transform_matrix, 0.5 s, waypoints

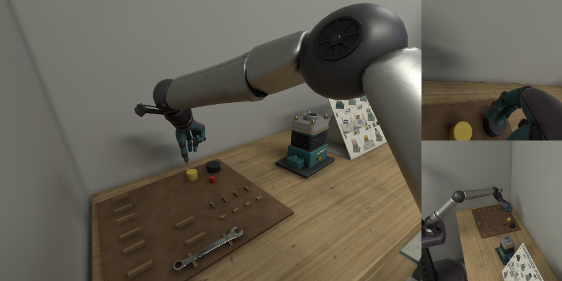R 742 21 124, 0 0 -100, 76 -65 0, 53, tips 15 13 124, 24 81 125, 6 81 125, -10 40 66, -21 39 60. Base. Camera 178 225 417, 82 -41 -40, -48 -87 -9
matrix: 0.652 0.758 -0.003 0.742 0.758 -0.652 0.001 0.021 -0.001 -0.003 -1.000 0.124; gripper: 0.053; thumb: 0.015 0.013 0.124; index: 0.024 0.081 0.125; middle: 0.006 0.081 0.125; ring: -0.010 0.040 0.066; little: -0.021 0.039 0.060
base: 0.000 0.000 0.000

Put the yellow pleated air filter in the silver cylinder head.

matrix: 0.655 0.756 -0.002 0.750 0.756 -0.655 0.001 0.046 0.000 -0.003 -1.000 0.116; little: -0.021 0.039 0.059
